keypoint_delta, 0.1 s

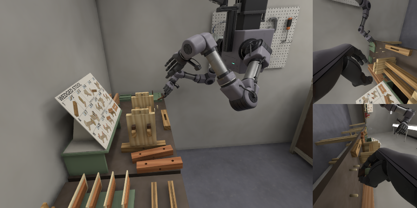R 42 520 1355, -69 67 -28, 14 -25 -96, 7, tips 14 30 124, 21 58 125, 5 45 63, -12 42 56, -28 40 51. L 57 212 850, -68 70 22, -31 -1 -95, 46, tips 15 -16 124, 23 -77 125, 5 -77 125, -14 -78 122, -35 -78 109. Base. Camera 1416, -2 40 91, 100 5 0

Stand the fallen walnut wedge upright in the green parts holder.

R494470510523522507517525520t504517495i499484493m500500500r500499500l500500501 L500500499503500505500500497t500500500i500500500m500500500r500500500l500501500 B500500500
